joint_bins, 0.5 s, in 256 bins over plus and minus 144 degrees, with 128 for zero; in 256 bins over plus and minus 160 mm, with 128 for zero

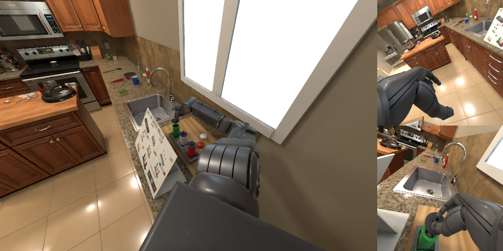R joints -20 60 28 86 52 -52 47, 438 -626 1102, 30 22 -93, 59 -81 0, 5, tips 13 26 104, 13 50 105, 5 37 53, -8 35 48, -18 34 43. L joints -19 79 30 117 97 -66 6, 426 346 1253, -9 -24 -97, -94 34 0, 37, tips 12 -5 104, 13 -73 106, 5 -37 62, -9 -34 55, -18 -33 50. Torso joints 943. Base. Head -65 42. Camera 88 -77 1620, 32 -68 -67, -91 -42 0

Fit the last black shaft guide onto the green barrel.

129 127 127 127 128 129 128 0 128 128 128 128 128 128 128 128 128 128 128 128 128 128 128 128 128 128 128 128 128 128 117 128 128 128 128 128 128 128 128 128 128 128 128 128 128 128 128 128 128 128 128 128
